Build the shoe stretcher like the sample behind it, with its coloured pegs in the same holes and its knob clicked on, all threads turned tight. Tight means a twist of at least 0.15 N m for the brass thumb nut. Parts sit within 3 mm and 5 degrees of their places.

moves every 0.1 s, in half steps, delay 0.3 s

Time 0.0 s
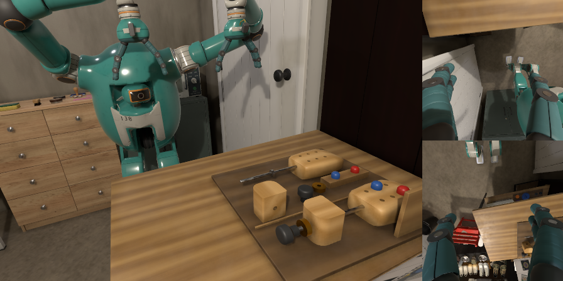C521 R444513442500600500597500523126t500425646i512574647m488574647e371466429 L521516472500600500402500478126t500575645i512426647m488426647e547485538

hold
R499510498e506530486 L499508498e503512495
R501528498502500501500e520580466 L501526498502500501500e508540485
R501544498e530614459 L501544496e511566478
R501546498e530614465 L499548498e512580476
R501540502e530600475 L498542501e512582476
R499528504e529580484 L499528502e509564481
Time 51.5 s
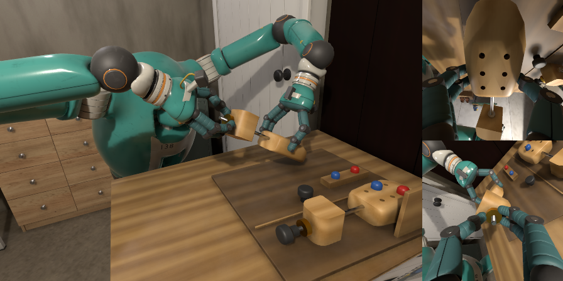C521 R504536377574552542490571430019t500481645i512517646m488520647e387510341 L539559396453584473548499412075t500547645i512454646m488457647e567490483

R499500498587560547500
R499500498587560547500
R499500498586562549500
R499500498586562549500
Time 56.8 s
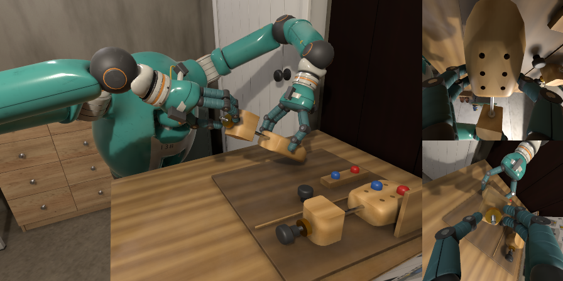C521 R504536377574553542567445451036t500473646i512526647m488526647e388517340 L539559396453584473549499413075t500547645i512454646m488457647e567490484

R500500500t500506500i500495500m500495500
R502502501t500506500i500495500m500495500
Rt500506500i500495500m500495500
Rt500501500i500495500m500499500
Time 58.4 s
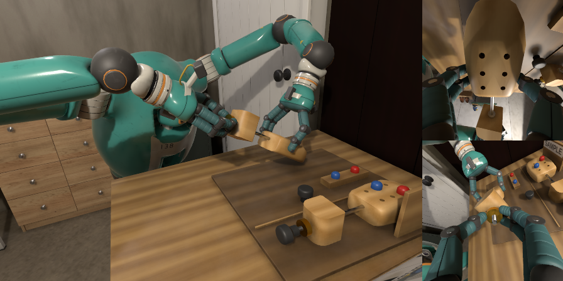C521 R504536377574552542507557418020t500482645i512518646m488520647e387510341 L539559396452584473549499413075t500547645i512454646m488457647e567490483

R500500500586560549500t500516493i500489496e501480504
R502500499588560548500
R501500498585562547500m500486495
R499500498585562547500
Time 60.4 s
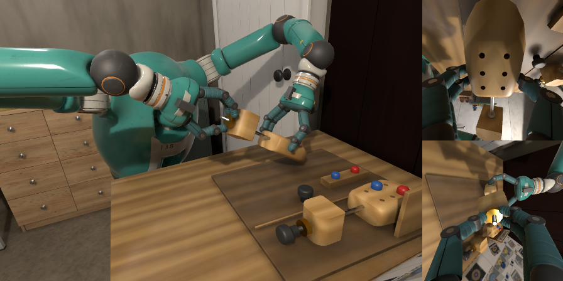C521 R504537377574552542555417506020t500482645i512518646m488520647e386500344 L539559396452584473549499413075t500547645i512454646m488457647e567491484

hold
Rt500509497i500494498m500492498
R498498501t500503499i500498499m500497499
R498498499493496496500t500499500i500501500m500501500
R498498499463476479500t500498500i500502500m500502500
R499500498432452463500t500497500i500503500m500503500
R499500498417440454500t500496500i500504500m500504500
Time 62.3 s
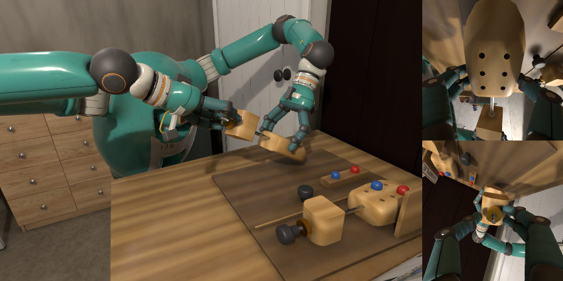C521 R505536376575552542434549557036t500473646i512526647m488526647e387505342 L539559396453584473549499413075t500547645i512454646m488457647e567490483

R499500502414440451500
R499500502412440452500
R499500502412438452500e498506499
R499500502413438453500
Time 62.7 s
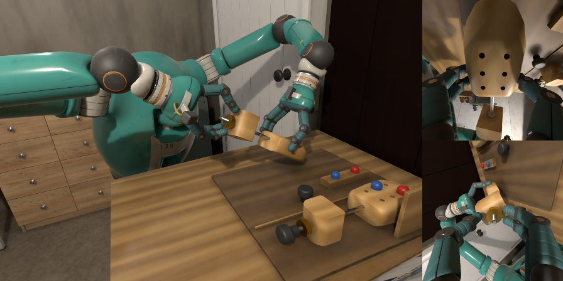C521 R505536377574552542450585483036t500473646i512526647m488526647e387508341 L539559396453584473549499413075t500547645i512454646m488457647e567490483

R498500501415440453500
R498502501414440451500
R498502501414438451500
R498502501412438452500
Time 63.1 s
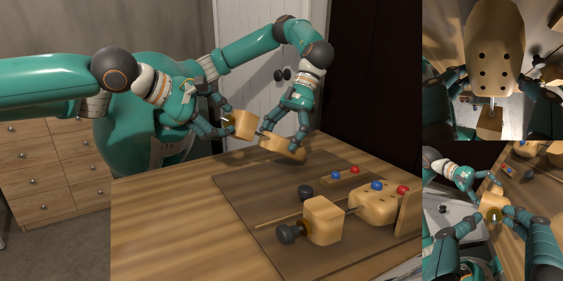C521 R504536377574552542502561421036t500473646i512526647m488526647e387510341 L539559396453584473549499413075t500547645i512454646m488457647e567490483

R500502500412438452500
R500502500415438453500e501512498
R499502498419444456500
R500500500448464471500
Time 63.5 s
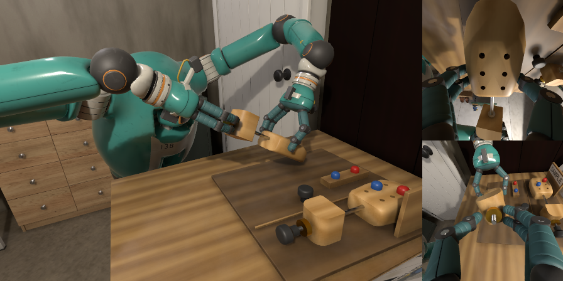C521 R504536377574552542548503412036t500473646i512526647m488526647e387513341 L539559396453584473549499413075t500547645i512454646m488457647e567490483

hold
hold
hold
R498498501t500506500i500495500m500494500
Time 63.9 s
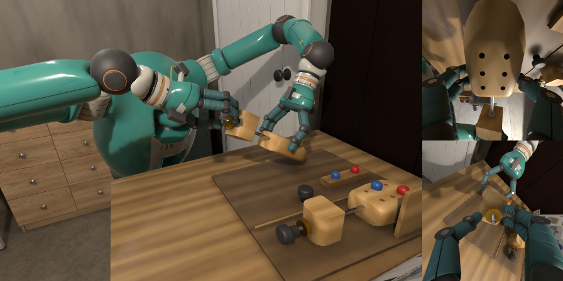C521 R504536377574552542567444450036t500473646i512526647m488526647e387516340 L539559396453584473549499413075t500547645i512454646m488457647e567490484

hold
R500500500t500506500i500495500m500494500
R502502501t500506500i500495500m500494500
Rt500506500i500495500m500494500
Rt500500499i500495500m500499500
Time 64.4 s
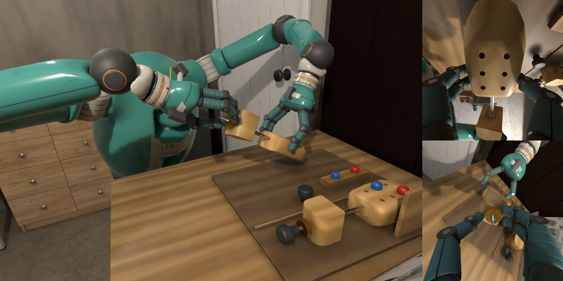C521 R504536377574552542567445450027t500478646i512522647m488521647e387516340 L539559396453584473549499413075t500547645i512454646m488457647e567490484

Rt500505498i500497499m500496498
R501500502505504503500t500512495i500493497m500491496
R501500502536526519500t500518493i500489496m500487495
R500500500568548537500t500518493i500489496m500487495
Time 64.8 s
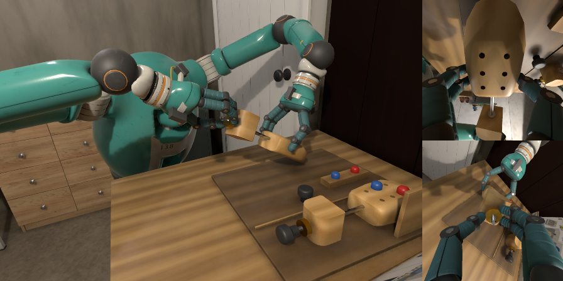C521 R504536377574552542567445450023t500479646i512519647m488519647e387516340 L539559396453584473549499413075t500547645i512454646m488457647e567491484

R500498500583558546500
R500498500585560547500t500514495i500491497m500488496
R501498502588562548500t500512496i500492497m500489497e499476504
R501498502588562548500t500514495i500491497m500488496
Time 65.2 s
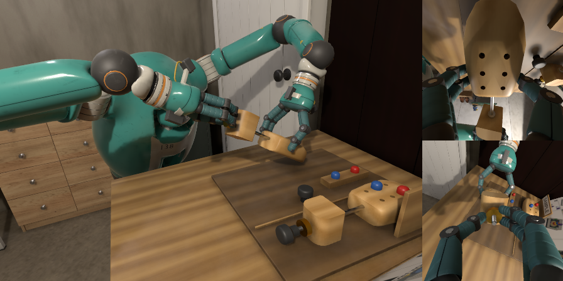C521 R504536377575552542555488417020t500481645i512518646m488519647e387514340 L539559396452584473549499413075t500547645i512454646m488457647e567491484

R502498499588560548500t500516494i500489496m500487496
R502500499588560548500t500514495i500490497m500488496
R501498498586562549500t500512495i500492497m500489496
R499498498586562549500t500514495i500491497m500488496
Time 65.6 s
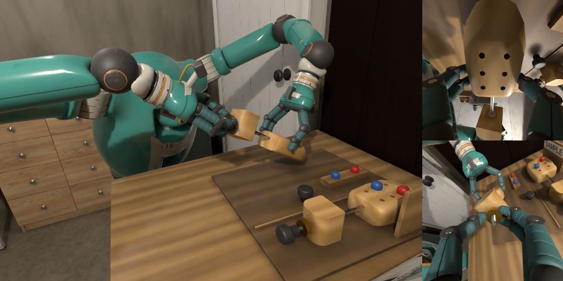C521 R504536377575552542514550414020t500481645i512518646m488519647e387510341 L539559396452584473548499413075t500547645i512454646m488457647e567490483

R500500500587560547500t500512495i500492497m500489496
R499500498587560547500t500514495i500490497m500488496
R501500498588562548500t500513495i500492497m500489496e501482504
R501500498588562548500t500512496m500490497
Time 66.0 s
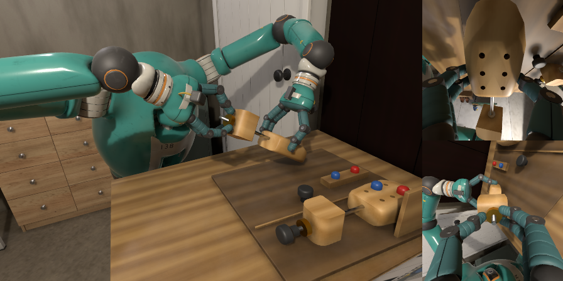C521 R505536377575552542454586477020t500481645i512518646m488519647e387508341 L539559396452584473548499413075t500547645i512454646m488457647e567490483

R500500500587560547500t500513495i500491497m500489496
R499502498588560548500t500512496i500492498m500490497
R499500498588560548500t500514495i500491497m500489496
R498500501586562549500t500513495i500492497
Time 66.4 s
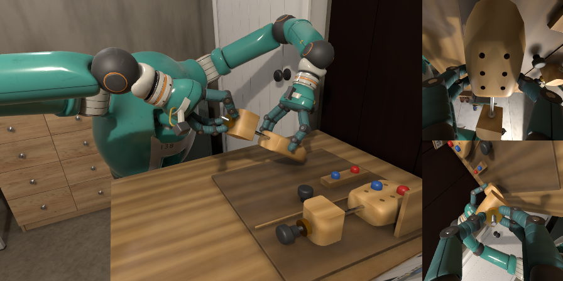C521 R505536377575551542434553552020t500481645i512518646m488519647e387505342 L539559396452584473549499413075t500547645i512454646m488457647e567490483

R498500501586562549500t500514495i500490497m500488496
R498502501588560548500t500513495i500492497m500489496
R498502501587560547500t500514495i500491497m500488496
R498502501588560548500t500512496i500492498m500490497
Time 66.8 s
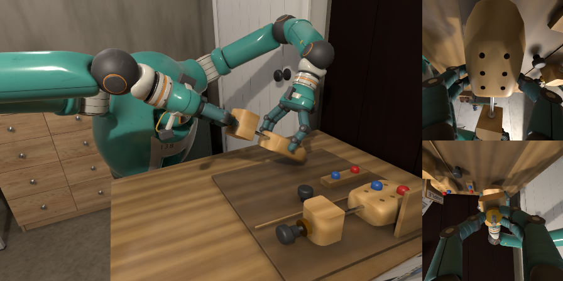C521 R505536377575552542461483591020t500481645i512518646m488519647e387503343 L539559396452584473549499413075t500547645i512454646m488457647e567490483

R498500501588560548500t500513495i500491497m500489496e499486504
R498500501588562548500i500492497
R499498502586562549500t500512496m500490497
R499500502581556544500m500489496
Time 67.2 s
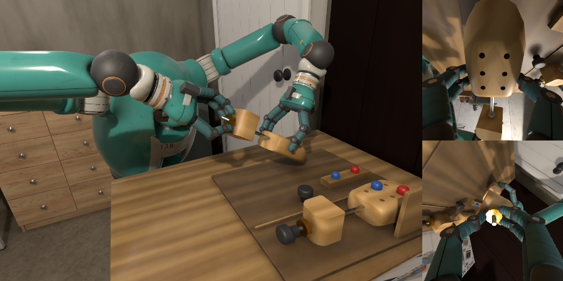C521 R505537377575552542516425564020t500481645i512519646m488519647e386501343 L539559396452584473549499413075t500547645i512454646m488457647e567490483

R501500502551534527500m500490497
R500500500519512509500
hold
R498498501500500500500
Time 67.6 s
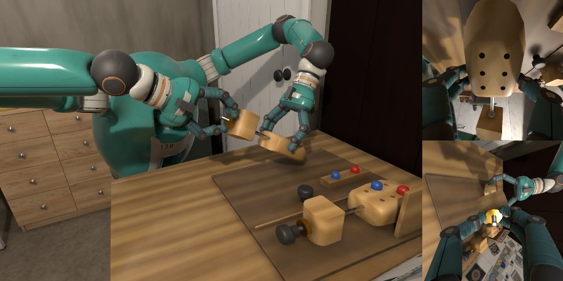C521 R504537377575552542555417506020t500481645i512518646m488519647e386500344 L539559396452584473549499413075t500547645i512454646m488457647e567490483

hold
R500500500
R500500500t500509497i500494498m500492498
Rt500503499i500498499m500497499
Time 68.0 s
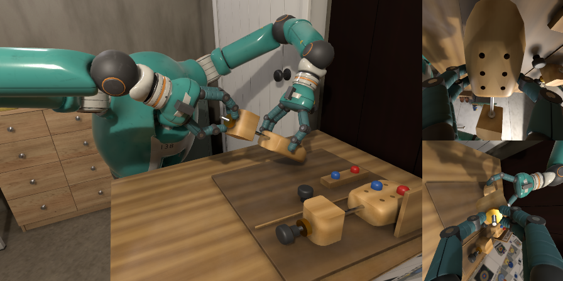C521 R504537377575552542555417504021t500481645i512519646m488519647e386500344 L539559396452584473549499413075t500547645i512454646m488457647e567490483

R498498499495496497500t500499500i500501500m500501500
R498498499464476481500t500498500i500502500m500502500
R499498498431454461500t500497500i500503500m500503500
R499500498416442452500t500496500i500504500m500505500
R499500498413440453500t500495500i500504500m500505500
R502500499413440453500i500503500e506502498
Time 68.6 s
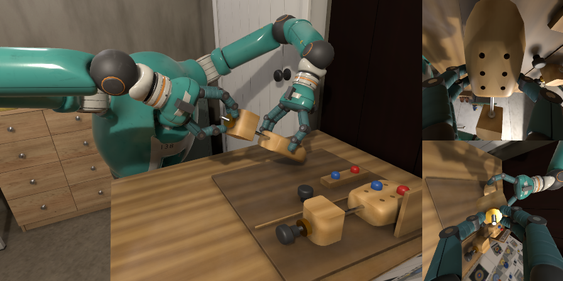C521 R504536377575552542545415526025t500479646i512521646m488521647e386501344 L539559396452584473549499413075t500547645i512454646m488457647e567490483

R502500499413438453500i500502500
R502498499412438452500
R500498500414440451500
R501498502414440451500
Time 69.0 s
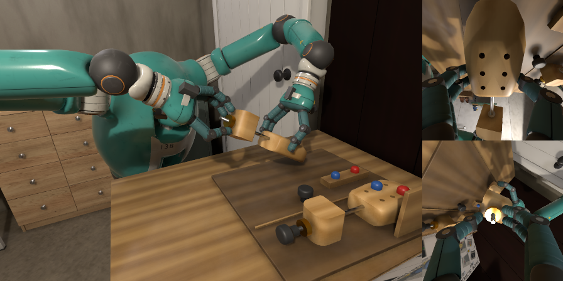C521 R505537376575552542492445583034t500474646i512525646m488526647e386502343 L539559396453584473549499413075t500547645i512454646m488457647e567490483

R501498502412440452500
R501498502412440452500
R501498502413440453500
R501498502413440453500
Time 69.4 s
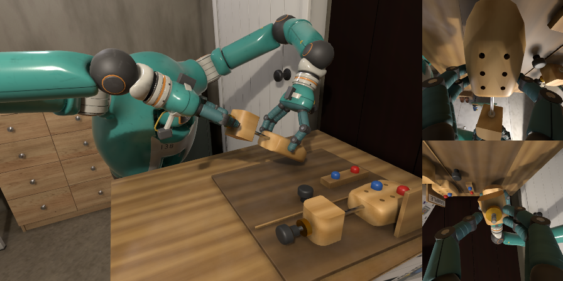C521 R505536377575551542444514582035t500473646i512526646m488526647e387504342 L539559396453584473549499413075t500547645i512454646m488457647e567490483

R498500501414440451500e500504500
R499500502414438451500
R499500502412438452500
R499500502412440452500
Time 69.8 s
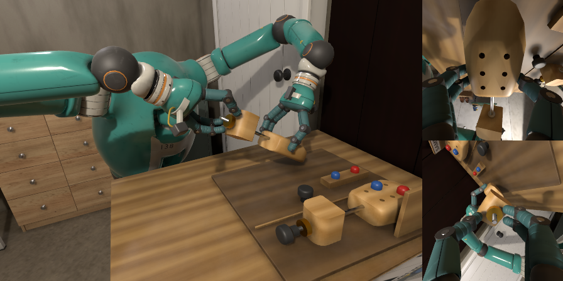C521 R505536377575552542436574522035t500473646i512526646m488526647e387506342 L539559396453584473549499413075t500547645i512454646m488457647e567490484

R499500502412440452500
R499500502415440453500
R498502501415440453500e499512498
R498502501412440452500
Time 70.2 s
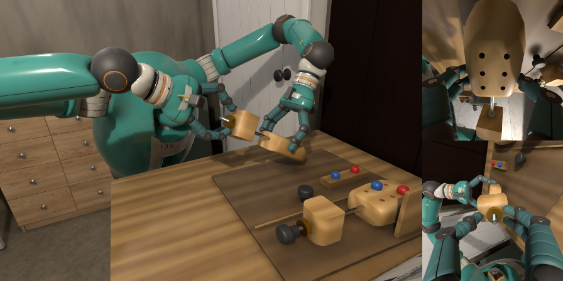C521 R505536377575552542474581447035t500473646i512526646m488526647e387509341 L539559396453584473549499413075t500547645i512454646m488457647e567490483

R498500501412438452500
R500502500413438453500e503512497
R500502500415440453500
R500500500414440451500
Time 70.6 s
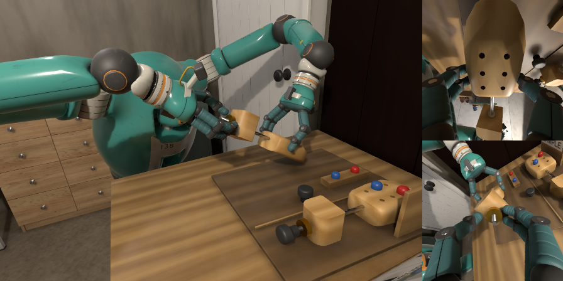C521 R504536377575552541523539411035t500473646i512526646m488526647e387511341 L539559396453584473549499413075t500547645i512454646m488457647e567490483

R498502501419442454500
R500502500449464473500
R500500500481488491500
hold
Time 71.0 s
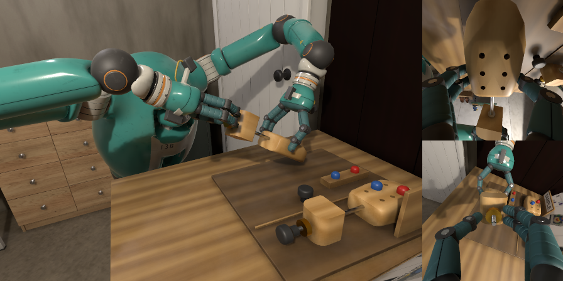C521 R504536377575552542562467429035t500473646i512526646m488526647e387514340 L539559396453584473549499413075t500547645i512454646m488457647e567490484

hold
R500500500t500506500i500495500m500494500
R500502500
Rt500506500i500495500m500494500
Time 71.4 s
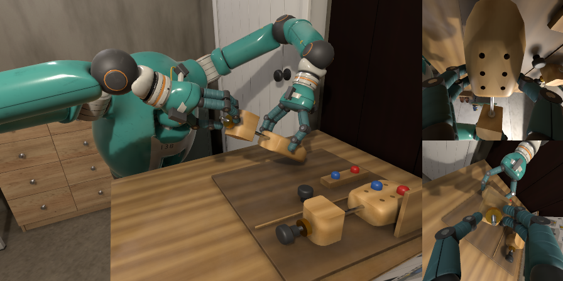C521 R504536377575552541566445450035t500473646i512526646m488526647e387516340 L539559396453584473549499413075t500547645i512454646m488457647e567490484

Rt500506500i500495500m500494500
Rt500506500i500495500m500494500
R500500500507504502500t500506498i500496499m500494498
R501500502536524519500t500519492i500486495m500485494
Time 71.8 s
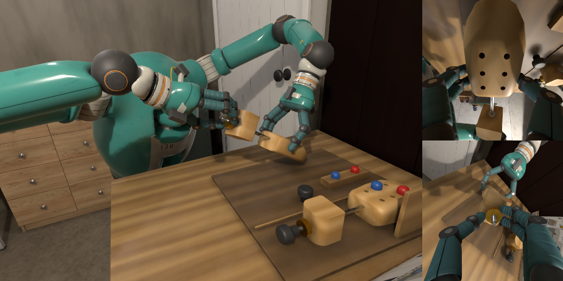C521 R504537377575552541566445450023t500480646i512521647m488520647e387516340 L539559396453584473549499413075t500547645i512454646m488457647e567490484

R501500502566546536500t500530483i500477490m500476489
R501498502581558544500t500533480i500474488m500474487e499476504
R500498500585560547500t500533481i500473488m500473487
R500496500585560547500t500532482
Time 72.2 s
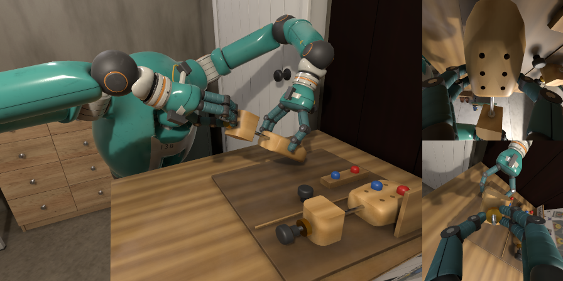C521 R504537377575552542564462433019t500482646i512519646m488518647e387516340 L539559396452584473549499413075t500547645i512454646m488457647e567490484

R502498499585558547500
R502496499585558545500
R500498500585560547500
R500498500585560547500e497484503
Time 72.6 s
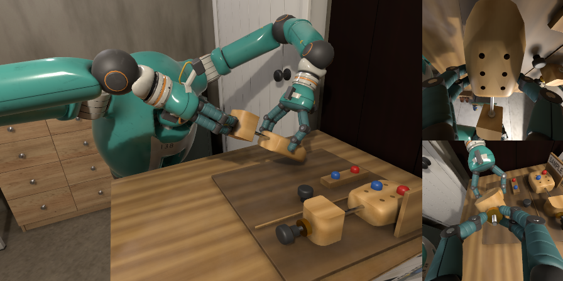C521 R505536377575552541522540411018t500483645i512519646m488518646e387511341 L539559396452584473549499413075t500547645i512454646m488457647e567490483

R499498498585560545500
R499498498585558545500
R499498498587558545500
R501500498587560547500
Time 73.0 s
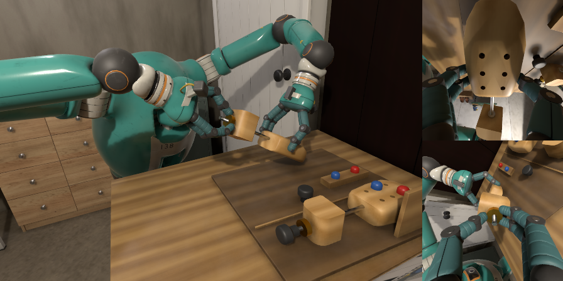C521 R505536377575552541473580447018t500483645i512519646m488518646e387509341 L539559396452584473549499413075t500547645i512454646m488457647e567490483

R499500498585560547500e499482504
R499498498585560545500
R499500498585560545500
R499502498585560547500
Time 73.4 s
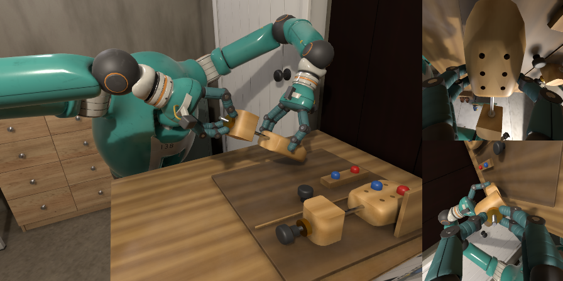C521 R505536377575552542435570530018t500483645i512519646m488518646e387506342 L539559396453584473548499413075t500547645i512454646m488457647e567490483

R498500499581556544500
R498498501551534526500
R498498501519512509500
R499500498
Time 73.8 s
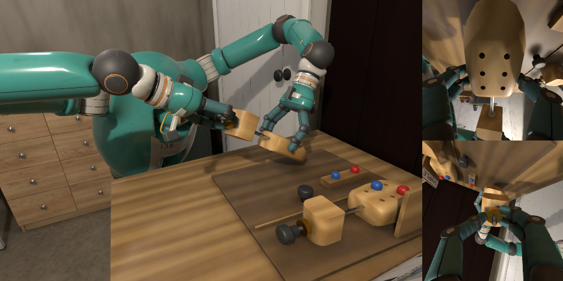C521 R505537377575552542446511583018t500483645i512519646m488518646e387504342 L539559396452584473548499412075t500547645i512454646m488457647e567490483

R499500498500502500500
hold
hold
R498500501527518513500
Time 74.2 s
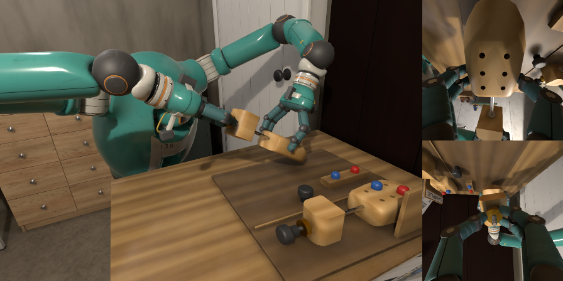C521 R505537377575552542450502587018t500483645i512519646m488518646e387504342 L539559396452584473548499412075t500547645i512454646m488457647e567490483

R498500501547534527500
R498500499534526520500
R498498499514510506500
hold
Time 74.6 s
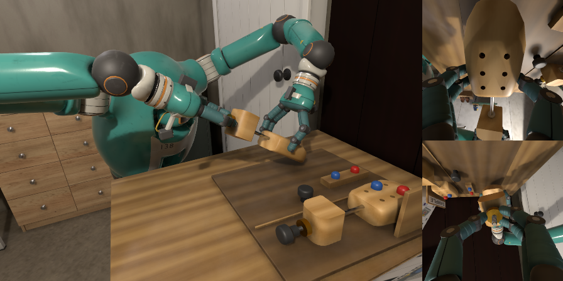C521 R505537377575552542461482591018t500483645i512519646m488518646e387504342 L539559396452584473548499412075t500547645i512454646m488457647e567490483

hold
R500498500466478482500
R500498500432454465500
R500498500419446456500e500502500 Lm500535490
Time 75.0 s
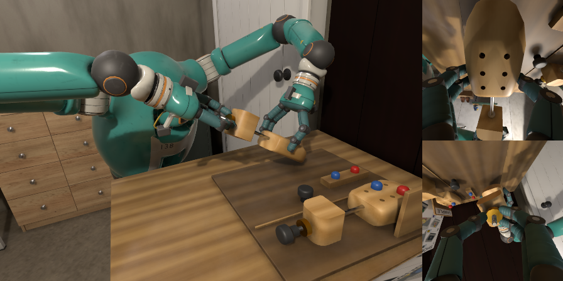C521 R505537377575551542465476591018t500483645i512519646m488518647e387503342 L539559396452584473548500412075t500547645i512454646m488457647e567490483

R500498500419444456500
R499498502419444456500
R498498501424448457500
R498498501451466472500t500527487i500477490m500479491
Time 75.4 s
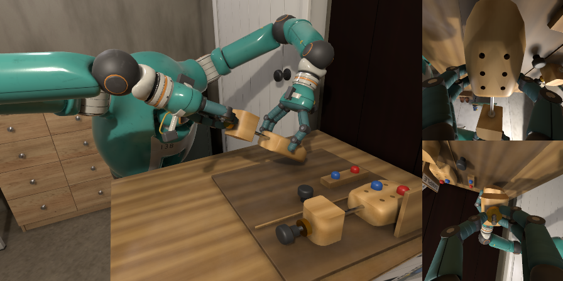C521 R505536377575552542436537568017t500483645i512519646m488516646e387504342 L539559396453584472549499413075t500547645i512454646m488457647e567490484

Rt500524488i500479491m500481492
Rt500527486i500476490m500478491
Rt500530483i500474488m500476489
R500500500502502501500t500532482i500473487m500475488
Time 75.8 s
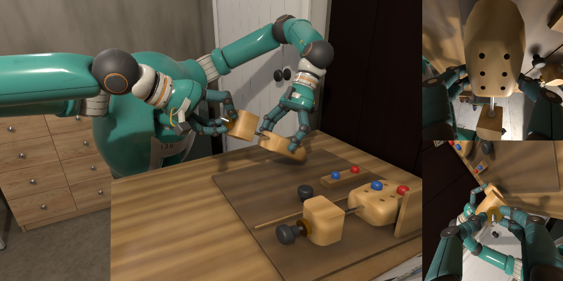C521 R505536377575552542435569532017t500483645i512519646m488517646e387506342 L539559396453584472549499413075t500547645i512454646m488457647e567490484

R500500500520514511500
R499500498536526519500t500529484i500475488m500476489
R498498499527520513500t500524488i500479491m500481492
R498498501510508506500t500522490i500480492m500482493
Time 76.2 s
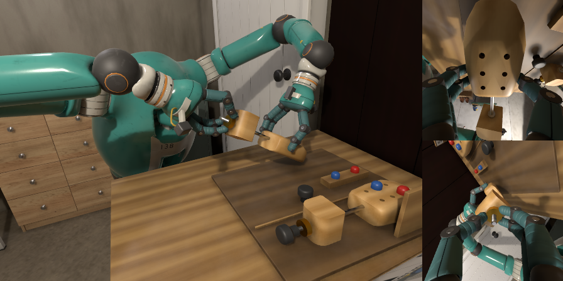C521 R505536377575552542434564538017t500483645i512518646m488517646e387506342 L539559396453584473549499413075t500547645i512454646m488457647e567490483

Rt500526487i500478490m500479491
Rt500529485i500475489m500477490
R500500500504502501500t500524488i500479491m500481492
R499500498528518513500t500526487i500478490m500480491
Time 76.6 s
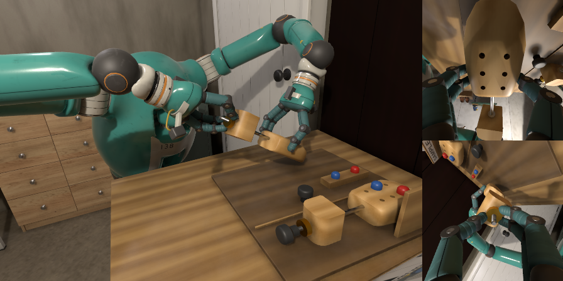C521 R505536377575552541434554551018t500483645i512518646m488517646e387505342 L539559396452584473549499413075t500547645i512454646m488457647e567490483

R499500498554536529500t500523490i500480492m500482493
R498500499564544536500
R498500501561542533500t500523489
R498500501539528520500t500526487i500478491m500479492
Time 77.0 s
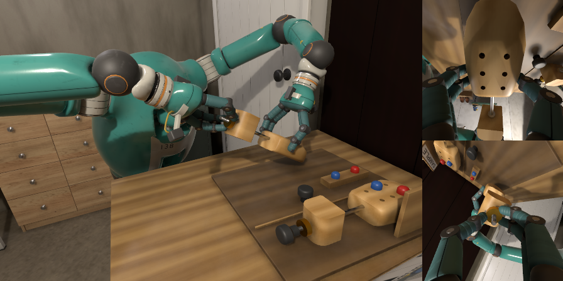C521 R505536377575551542437535569018t500483645i512518646m488517646e387505342 L539559396452584473549499413075t500547645i512454646m488457647e567490483

Rt500529484i500475489m500477490
Rt500532482i500473487m500474488
hold
R499500498505504503500
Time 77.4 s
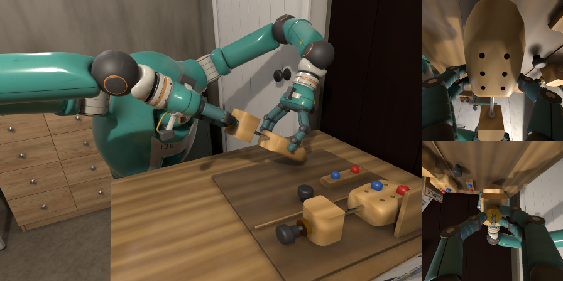C521 R505536377575551542450503586018t500482645i512518646m488517647e387504342 L539559396452584473548499412075t500547645i512454646m488457646e567490483

R499500498525516514500
R498500501541528522500e499486504
R498500501531522516500
hold
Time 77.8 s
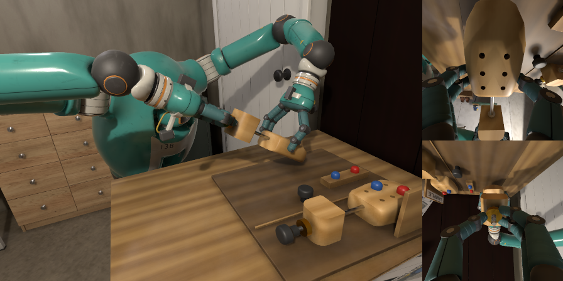C521 R505537377575551542452499588017t500483645i512518646m488517647e387504342 L539559396452584473548499412075t500547645i512454646m488457646e567490483

R498500499503502503500
hold
R500498500
hold
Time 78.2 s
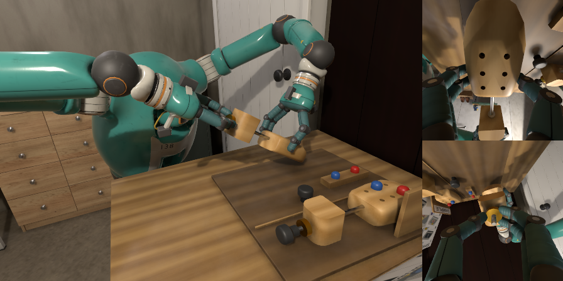C521 R505537377575551542463480591017t500483645i512518646m488517647e387503343 L539559396452584473548500412075t500547645i512453646m488457646e567491483

hold
R498498499t500525488i500479492m500480492
Rt500509497i500493498m500493498
R493496496t500499500i500501500m500501500
R487490491t500498500i500502500m500502500
R479482483498500501500t500497499i500502499m500503499 L500500500
R476478471492496502500t500496500i500503500m500505500 L496498499498502501500
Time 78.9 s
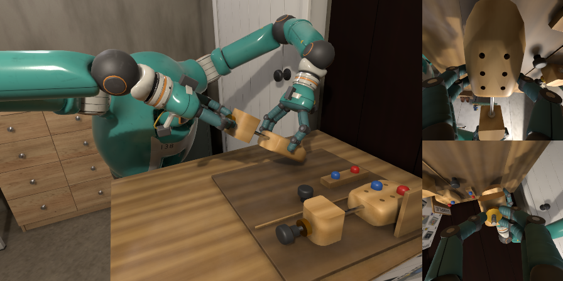C521 R505536377575552542463480591019t500482645i512519647m488517647e386502343 L539559396452584473548500412075t500547645i512454646m488457646e567490483

R483476455480488503500t500491500i500508500m500510500 L489498497499504498500
R497478443471482506500 L486500495501506496500
R523490446461476509500t500494500 L481502493501508496500
R550502457453468511500 L479502493501508496500
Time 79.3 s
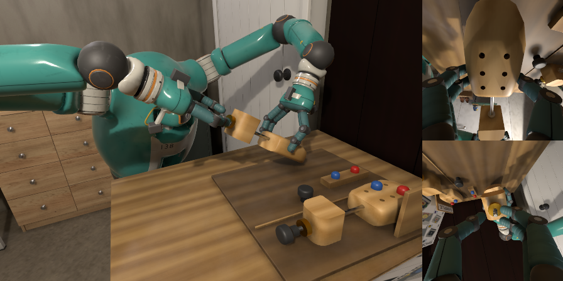C521 R501533371573554541462483591027t500478645i512522646m488521647e383501345 L538559396452584473548499412075t500547645i512454646m488457646e566490483

R577514477449464512500 L477502492500508494500
R594524495450462514500 L477502492500510494500
R601530505454460515500 L477502492502510493500
R604532509456460514500 L479500493503510495500
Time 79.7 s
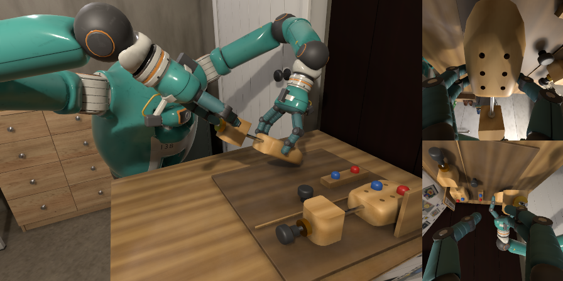C521 R507532361561570536444507582041t500471645i512528646m488529647e401501340 L534560394455586477543498410075t500547645i512454646m488457646e565489479

R602534509459458516500e651488529 L482500495501508496500
R596534509461454517500e643488544 L486500495499506498500
R579538507464454518500 L489500499499504498500
R560546506467452522500 L494500500
